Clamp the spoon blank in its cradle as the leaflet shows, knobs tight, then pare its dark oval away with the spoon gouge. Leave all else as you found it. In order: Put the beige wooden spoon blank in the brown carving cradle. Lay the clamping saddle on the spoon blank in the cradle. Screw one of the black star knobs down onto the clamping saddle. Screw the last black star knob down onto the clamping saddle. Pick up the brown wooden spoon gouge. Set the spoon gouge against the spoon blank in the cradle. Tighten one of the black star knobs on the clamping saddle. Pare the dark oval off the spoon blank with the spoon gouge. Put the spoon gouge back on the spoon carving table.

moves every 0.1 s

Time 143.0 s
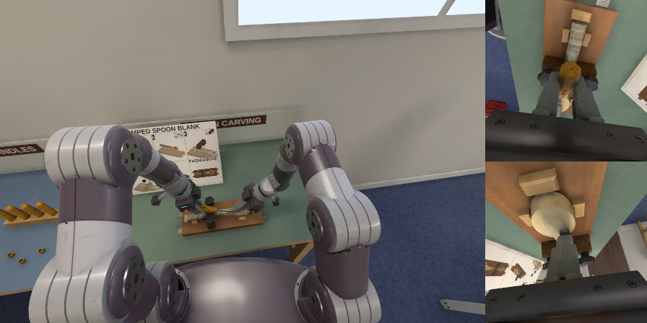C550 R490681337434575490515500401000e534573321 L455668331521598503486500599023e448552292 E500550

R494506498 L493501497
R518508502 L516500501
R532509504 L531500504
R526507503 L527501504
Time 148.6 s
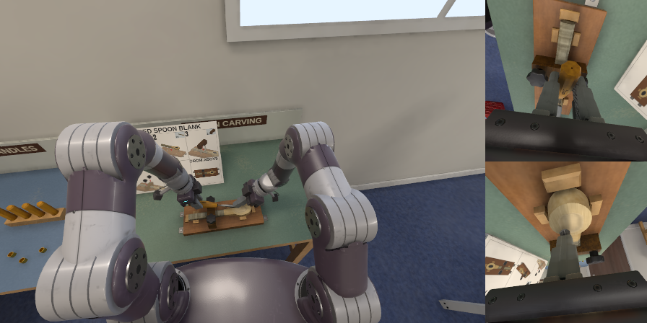C550 R494682343434574491515501401000e535576324 L458669337520598504485499599023e449553297 E500550

R526507503 L527501504
R509505500 L510501502
R485499497 L487500498
R470495494 L472499495
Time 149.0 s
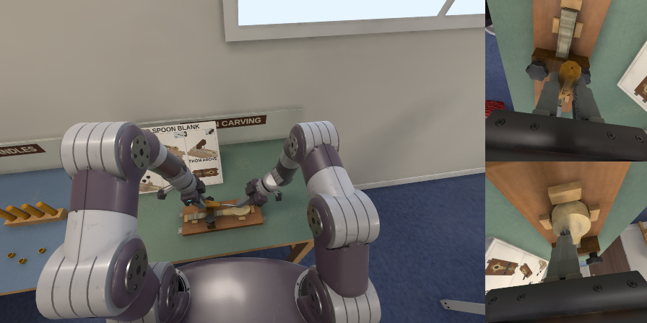C550 R493681342434575490515500401000e536575323 L457668336520598503486500599023e448553296 E500550

R475499494 L477499495
R494506497 L493500497
R518508502 L516500501
R532508504 L531500504
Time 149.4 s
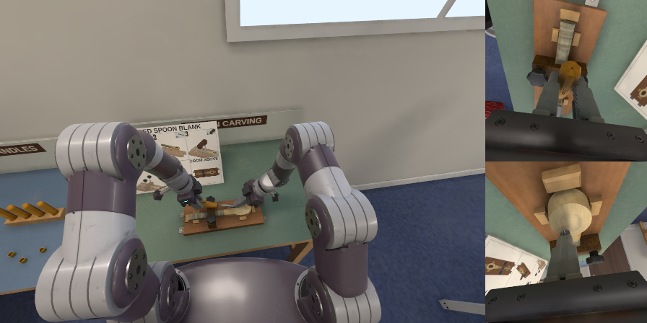C550 R494682343434574491515501401000e535576324 L458668337520598504485499599023e449553297 E500550

R526507503 L527501504
R509505500 L511501502
R484499495 L486500496
R466494490 L468499492
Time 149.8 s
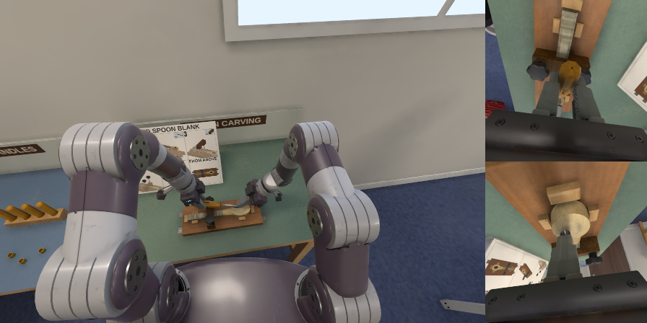C550 R492681342434575490514500401000e535575323 L457668336520598503486500599023e448553296 E500550

R472499492 L474500493
R493506497 L492501496
R522508502 L521500501
R540508505 L539500505
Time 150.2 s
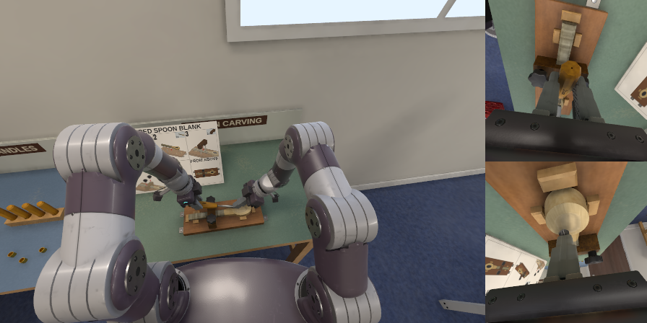C550 R495682343434574491515501401000e535575324 L459668336519598504485498599023e449553296 E500550

R532507504 L533501505
R510505501 L512501502
R480499494 L482500495
R460494490 L463499490
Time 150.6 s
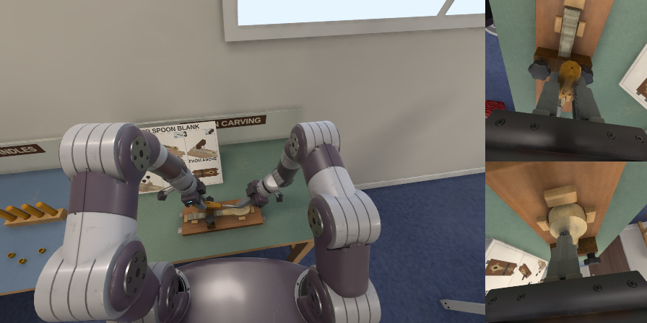C550 R493681341434575490515500401000e536575323 L457668335520598503486499599023e448553295 E500550

R467499491 L469500492
R492506496 L491501496
R524508502 L522500502
R543508506 L543500506
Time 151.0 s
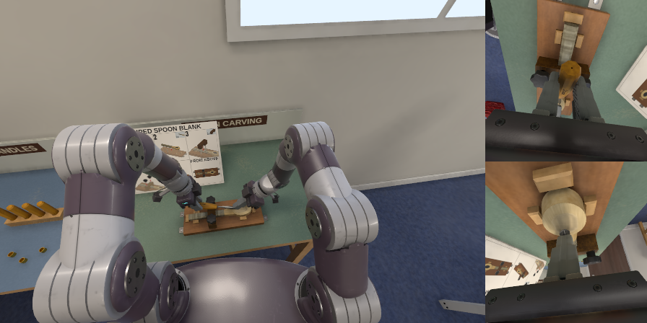C550 R495682342434574491515501401000e535575324 L459669335519598504485499599023e449553296 E500550

R534507505 L536501505
R511505501 L513501502
R479499494 L481500495
R458494489 L461499490
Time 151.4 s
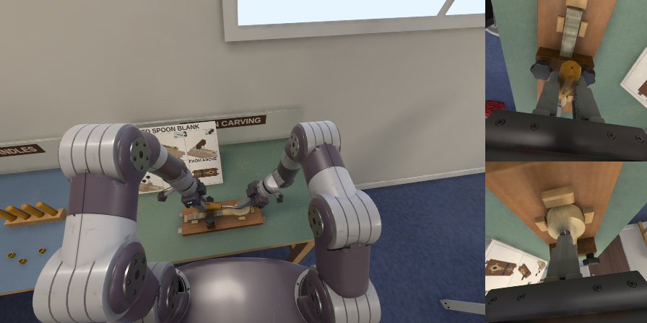C550 R493681340434574490515500401000e536575323 L457668334520598503486500599023e449553295 E500550

R466499491 L468499492
R489506495 L487500496
R502507499 L500500499
hold
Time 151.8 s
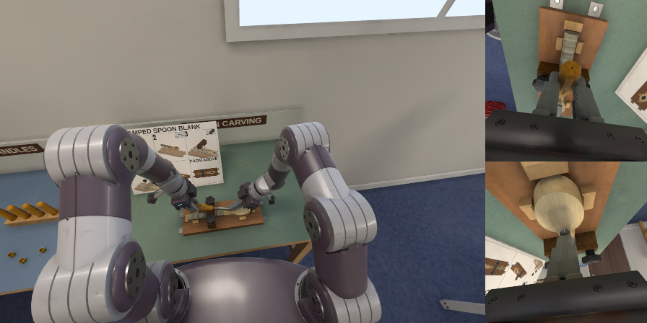C550 R488682340434574491515501401000e531575323 L452668333520598504486499599023e446553295 E500550

hold
hold
R522506502 L525501503
R541507505 L544501506
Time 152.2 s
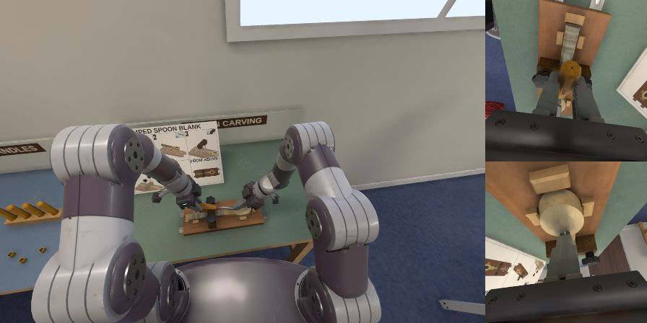C550 R495682341434575491515501401000e535575324 L459669334519598504485499599023e449553295 E500550

R534506504 L538501505
R512504500 L515500502
R480499494 L483500495
R458494489 L461499490
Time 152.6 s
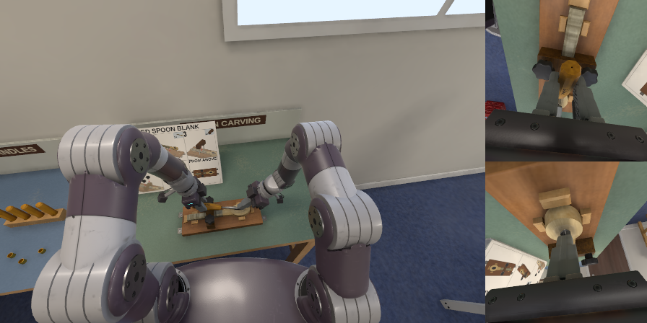C550 R493681339434574490514500401000e536574323 L458669333520598503486500599023e449553294 E500550

R465499491 L468499492
R491506496 L491500496
R524508503 L523500502
R543508506 L543500506
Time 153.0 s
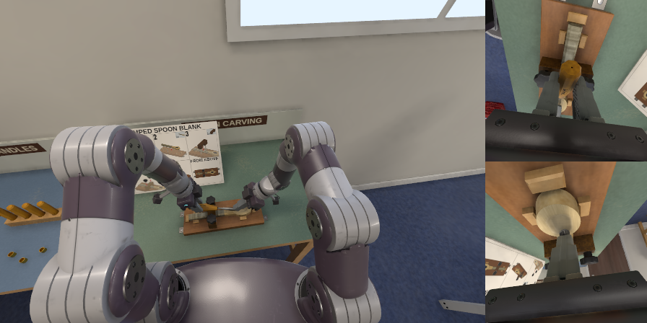C550 R495682340434574491515501401000e535575323 L460669334519598504485499599023e449553295 E500550

R534507505 L536501505
R511505501 L513501502
R480499494 L482500495
R460495489 L463499491
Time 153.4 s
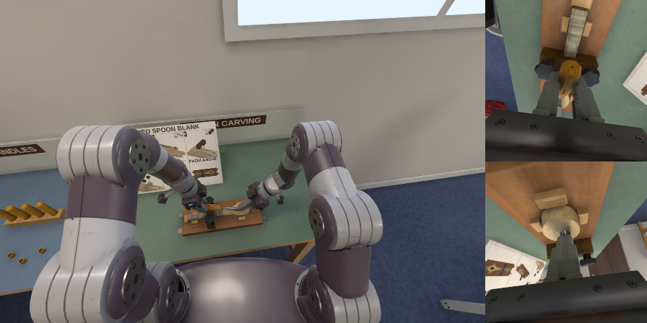C550 R493681339434574490515500401000e536574322 L458668332520598503486500599023e449553294 E500550

R468499492 L470499492
R492506497 L491500496
R522508502 L520500501
R539508505 L539500505
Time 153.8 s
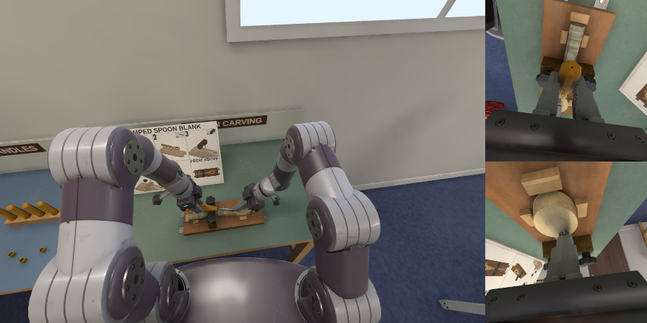C550 R495682339434574491515501401000e535575323 L460668333519598504485499599023e449553294 E500550

R532507504 L534501505
R510504501 L513501501
R483499495 L486501496
R465494491 L468500492
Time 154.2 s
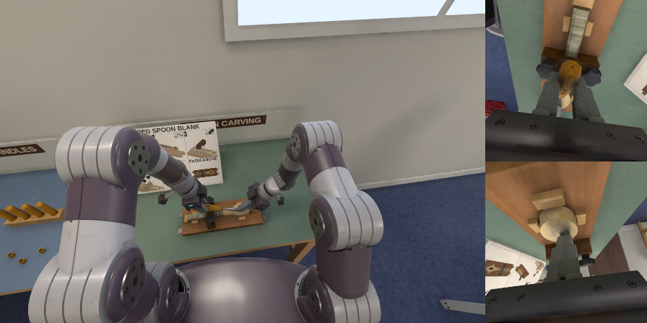C550 R494681338434575490515500401000e536574322 L459668332520598503486500599023e449552293 E500550

R472499492 L474500492
R493506496 L492500496
R518508501 L517500501
R532508504 L532500504
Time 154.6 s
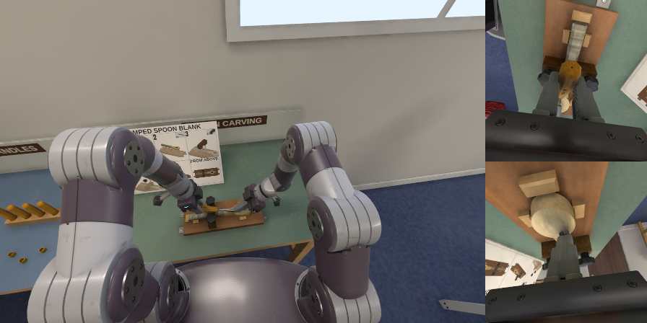C550 R495682338434574491515501401000e535574323 L460669332519598504485499599023e449553293 E500550

R526507503 L527501504
R508505501 L510501502
R484499497 L487500498
R469495494 L472499495
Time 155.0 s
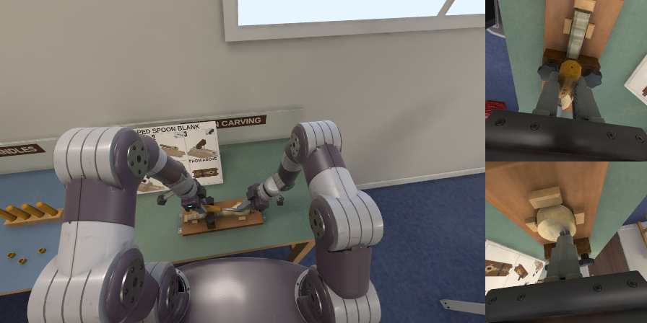C550 R494681337434575490515500401000e536574322 L459668331520598503486500599023e449552293 E500550

R474499495 L476499495
R493506498 L493500497
R518508501 L517500501
R532508503 L532500504
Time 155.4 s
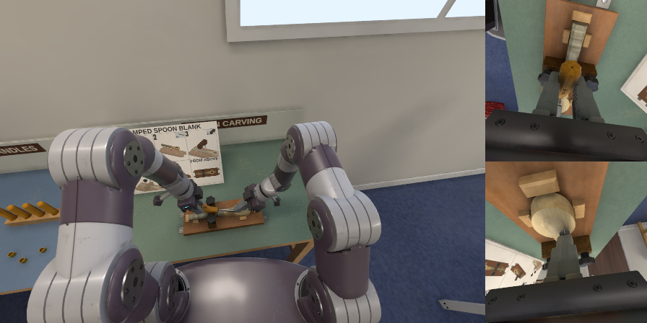C550 R495682338434574491515501401000e536574323 L460669332519598504485499599023e450552293 E500550

R526507503 L528501504
R508505501 L510501502
R482499498 L485500499
R464495497 L467499498
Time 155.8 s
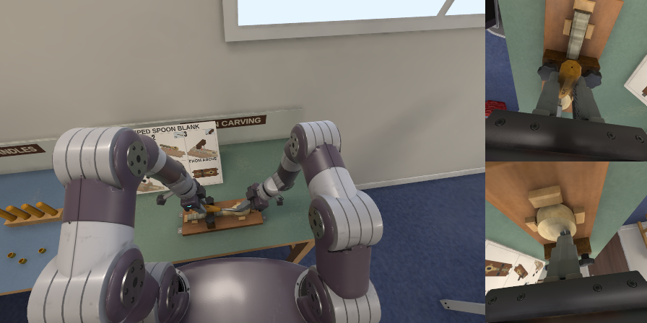C550 R493681338434575490515500401000e536574322 L458668331520598503486500599023e449553293 E500550

R471499497 L473500498
R493506499 L493501498
R521508502 L521500502
R539508505 L539500505
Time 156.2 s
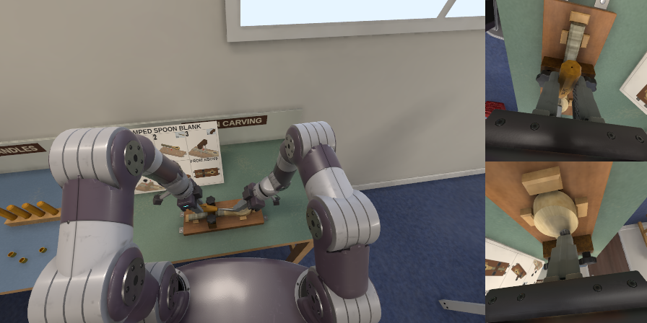C550 R495682339434574491515501401000e535574323 L460669333519598504485499599023e450553294 E500550

R532507504 L534501505
R510505501 L513501503
R479499497 L482500499
R458495495 L461499497
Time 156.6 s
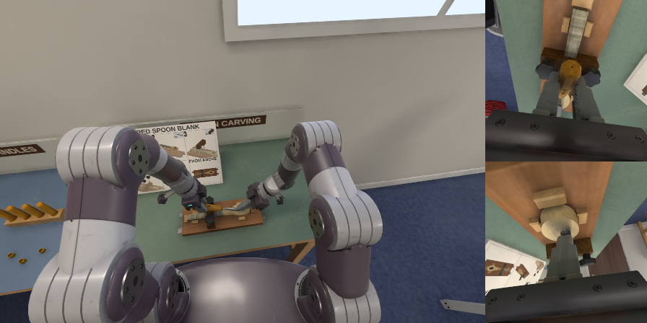C550 R493681339434575490515500401000e536574322 L458668332520598503486500599023e449553293 E500550

R466500496 L468499497
R488506498 L488500498
R501507499 L500500499
R503507499 L502500499500500501500
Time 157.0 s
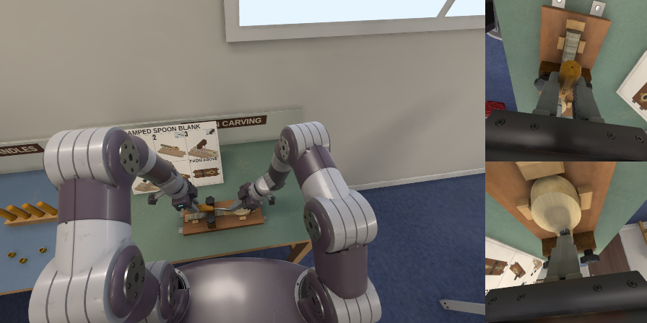C550 R488682339434574491515501401000e531574323 L453669333520598504486499599023e446553294 E500550

hold
hold
R523507502 L524501504
R542507505 L543501506
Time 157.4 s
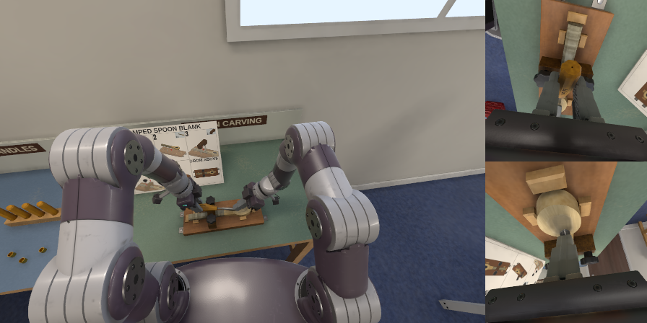C550 R495682340434574491515501401000e535575323 L460669334520598504485499599023e449553294 E500550

R534507504 L537501505
R512505501 L515500502
R479499497 L482500499
R458494495 L461499497
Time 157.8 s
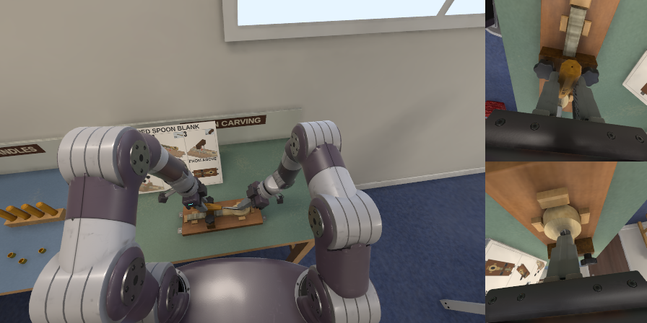C550 R493681339434574490515500401000e536574323 L458668333520598503486499599023e449553294 E500550

R465499496 L467500497
R491507498 L491501498
R524508502 L522500502
R543508505 L543500506
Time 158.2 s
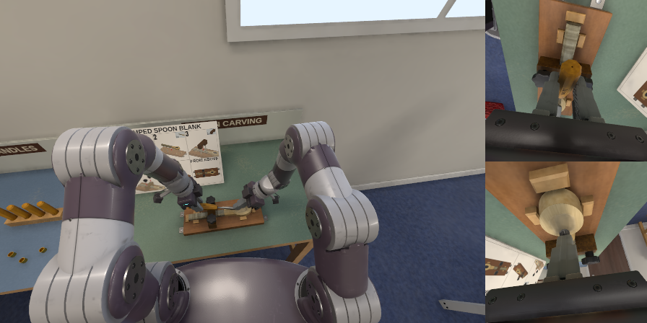C550 R495682341434574491515501401000e535575324 L460669334519598504485499599023e450553295 E500550

R534507504 L536500505
R510505501 L513500502
R478499497 L481500498
R457495495 L460499496
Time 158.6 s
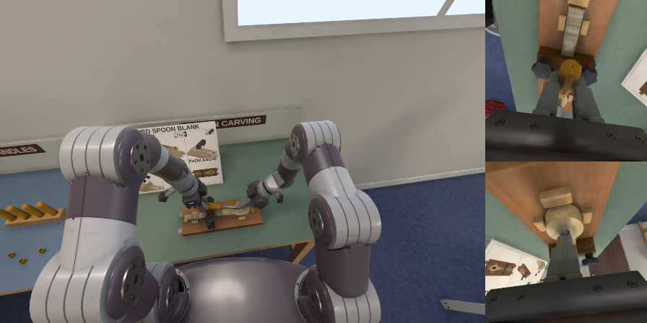C550 R493681340434575490515500401000e536574323 L458668334520598503486499599023e449553294 E500550

R465499496 L467500497
R491506498 L490501499
R524508502 L522500502
R543508505 L543500506
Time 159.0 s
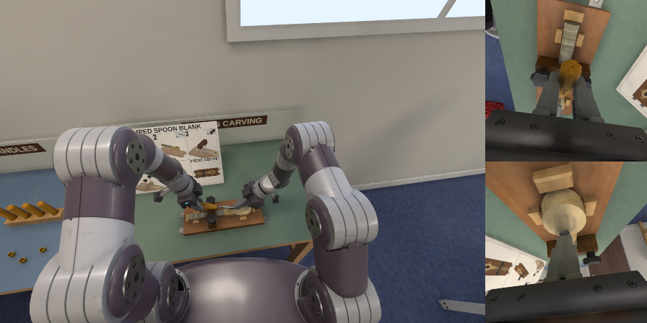C550 R495682342434574491515501401000e535575324 L460669335519598504485498599023e449553295 E500550

R533507505 L536501505
R510505501 L513501502
R479499498 L482500499
R459495495 L461499497
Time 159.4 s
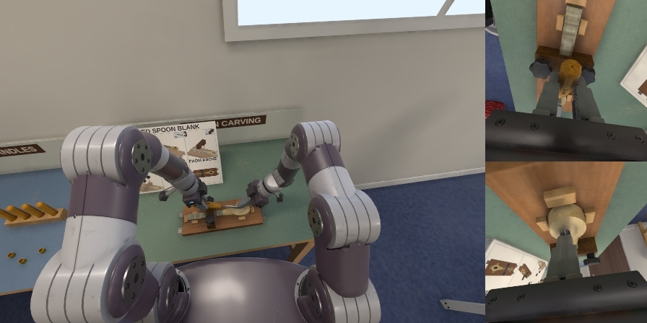C550 R493681341434575490515500401000e536575323 L458668335520598503486500599023e449554295 E500550

R467499496 L469500497
R492506498 L491501498
R521508502 L521500502
R539508505 L539500505
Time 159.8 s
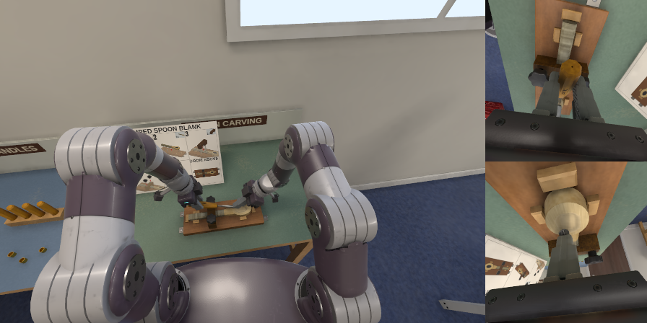C550 R494682343434575491515501401000e535575324 L459669336519598505485498599023e449554296 E500550

R532507504 L534501505
R511505501 L513501502
R482499498 L485500499
R464495496 L467499497
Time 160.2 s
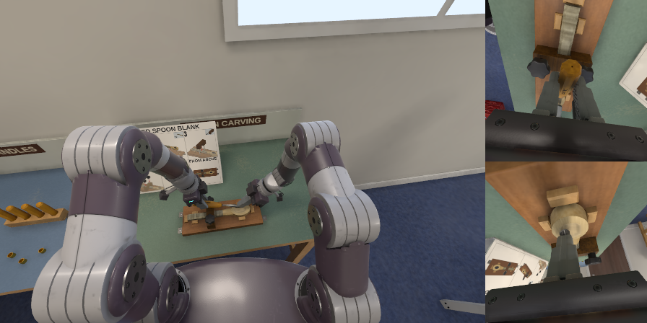C550 R493681342434575490515500401000e536575324 L459668336520598503486499599023e449554295 E500550

R471500497 L472500498
R492506498 L491501499
R518508501 L517500501
R532509503 L532500504
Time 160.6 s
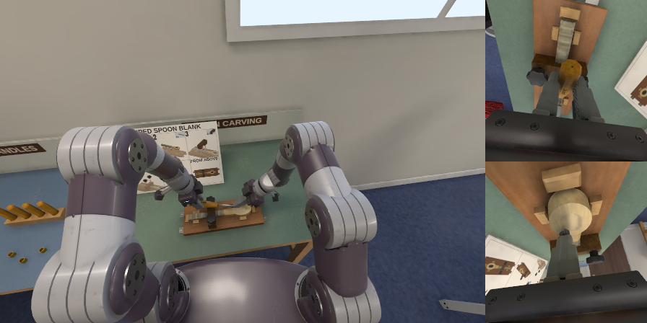C550 R494682343434574491515501401000e535575325 L459669337519598504485498599023e449554296 E500550

R526507503 L527501504
R511505501 L514501502
R502498500 L505499501
R500492499 L503498500
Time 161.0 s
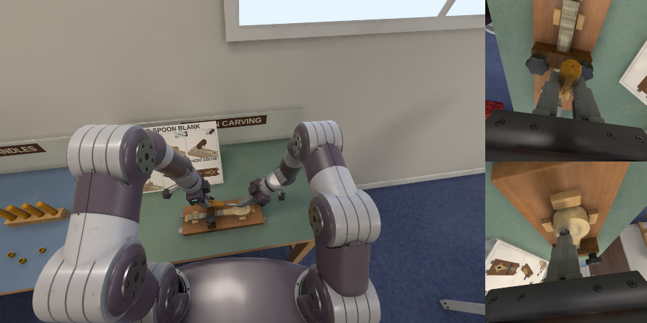C550 R498681343434575490515500401000e539575324 L464668337520598504486499599023e452554295 E500550

R501492499 L502497500
R502495499
hold
R500499499
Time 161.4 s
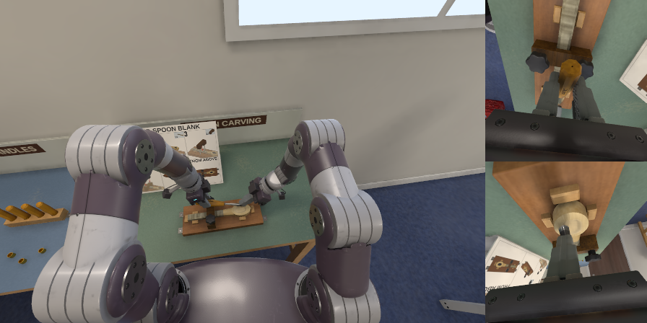C550 R498679343434575491515500401000e539573323 L464668337520598504486499599023e451554295 E500550

R501498499
R504492500
R507483500502499499540 L499499498
R508470500506498497540 L497495498
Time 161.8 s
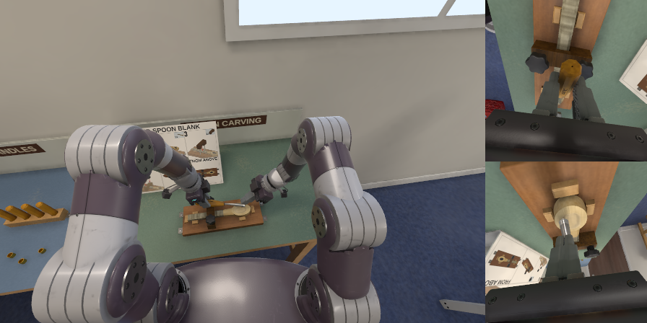C550 R500674343435576492515502401016e540570321 L463668337520598504486499599023e451554295 E500550

R507457501510497495540 L495490498500501501500
R504449500513495492521 L494481498501503505500
R501447499515494489500 L494474500502504509500
R500456499514495489500 L499470503507505511500
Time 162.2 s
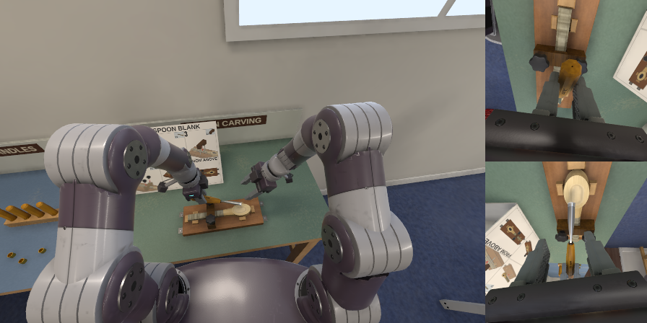C550 R502653344446584504523520405052e539551304 L461659337511599506491495599023e452549290 E500550

R500470500511495491500 L504470507514506511500
R500484500e498491486 L508474511521504506500e504482472
R500494500502499499500 L511480514526503500500
L512489514528503496500
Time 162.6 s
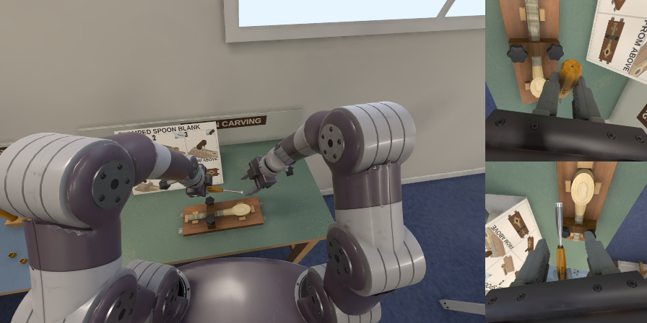C550 R502648344451587509527525407052e538545296 L465649343507592538497462593023e453543278 E500550

L512497513529502495500
R500499499 L512502511528502493500
L514507510526503491500
L516511507520504486500
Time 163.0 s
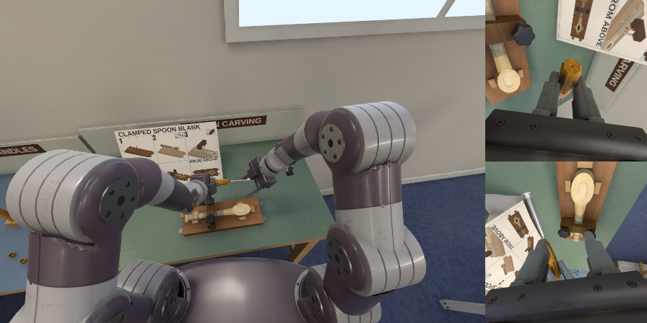C550 R502648344451587509527526407052e538545296 L471651348519569570494430571023e454547276 E500550

L517513504512506482500
L519513500502508478500
L518513497495509477500
L516512494487508479500
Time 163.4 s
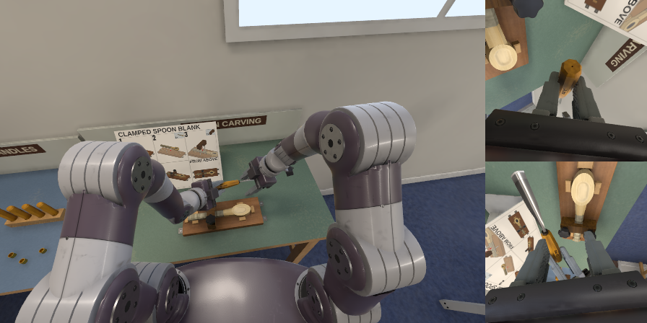C550 R502648344451587509527525407052e538545295 L479656348547558566479435573023e452555289 E500550

L514511492481506481500
L512510491479504484500
L510509491479503486500
L507507493483502490500
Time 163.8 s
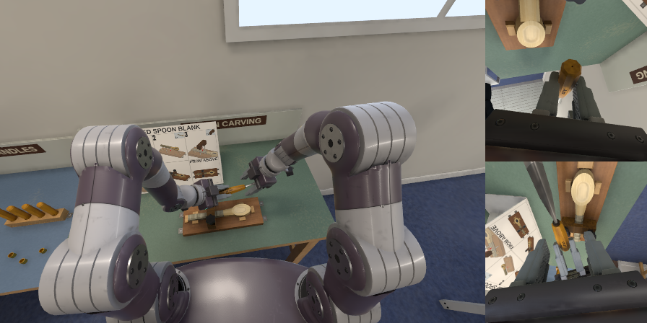C550 R502648344451587509527525407052e538545295 L485661344565562544472466590023e448557299 E500550

L504505496488501493500
L502502497494500496500
L501500498498500499500
hold
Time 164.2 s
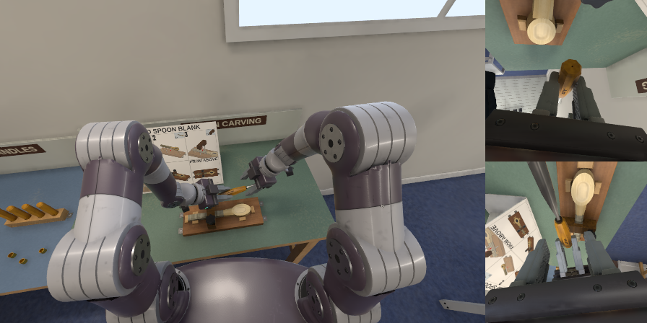C550 R502648344451587509527525407052e538545295 L485662343568563538472475593023e447558303 E500550

hold
R497505501499500499500
R493511504
R491515505
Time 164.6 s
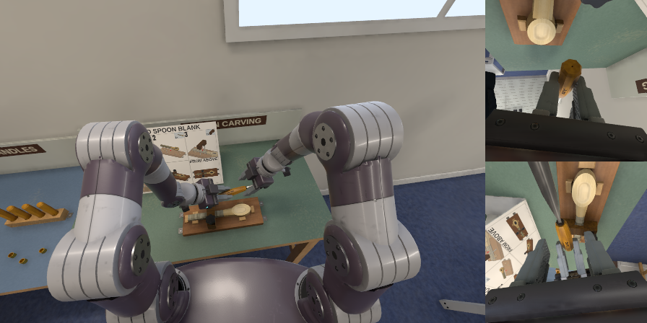C550 R500651345452587508528524407052e537547298 L485662343568563538472475592023e447558303 E500550

R491516504500500500500
R491515502
R492514500
R494510500 L500499499
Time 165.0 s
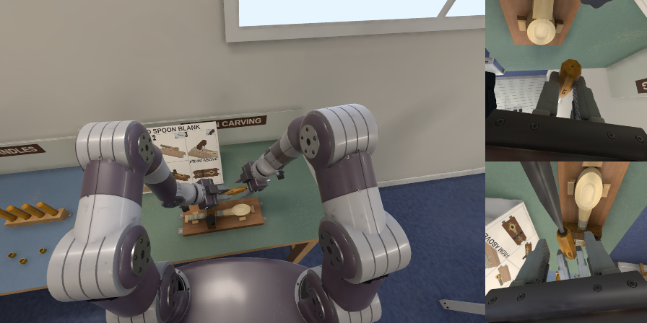C550 R496658347452587508528524407052e534551303 L485662343568563538472475592023e447558303 E500550

R496508499
R498504499
R500501500500500500460
R500499500500500500460
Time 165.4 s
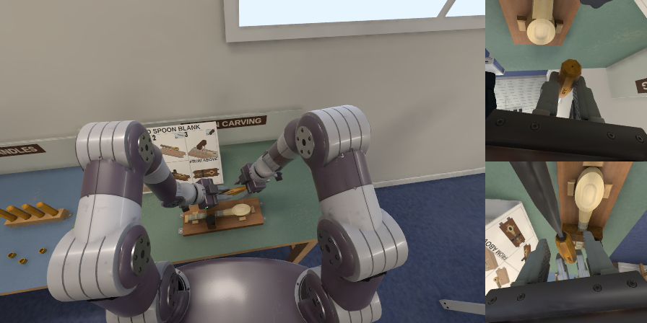C550 R495660347452587508528524407034e533553304 L485662343568563538472475592023e447558303 E500550

R500499499500500500460
R500499498500500500477
hold
hold
L500499500500500500516
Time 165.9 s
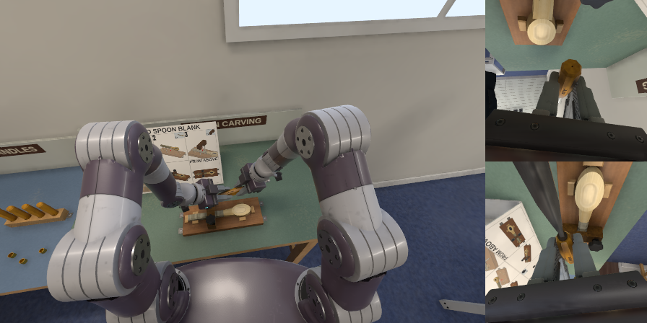C550 R495660347452587508528524407023e533553304 L485662343568563538472475593029e447558303 E500550

hold
hold
hold
L499498497
L495494495
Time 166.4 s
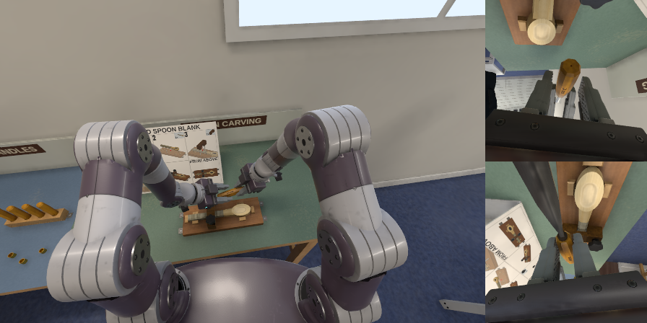C550 R495660347452587508528523407023e533553304 L485661343568563538472475593039e447558303 E500550

L489489493
L484484490
L484484489
L488488491
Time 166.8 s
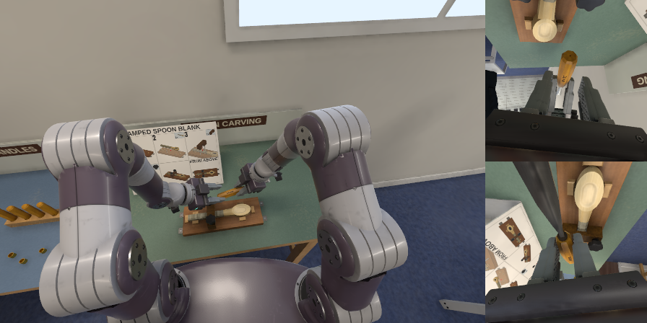C550 R495660347452587508528524407023e533553305 L478655339568563538472475592039e443553297 E500550

R501499500 L493493495
L497496498
hold
hold
hold
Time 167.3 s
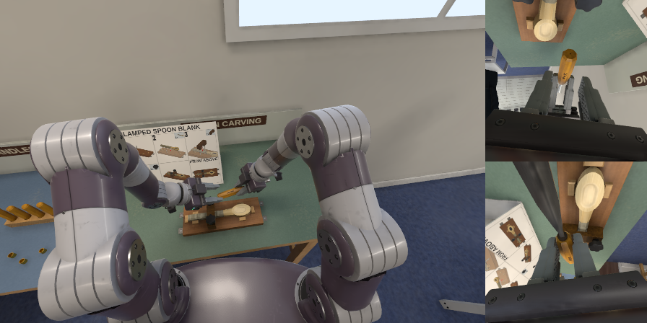C550 R495660347452587508528524407023e533553305 L477654338568563538472475593039e442551295 E500550

hold
hold
R501499498
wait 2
R500499499
hold
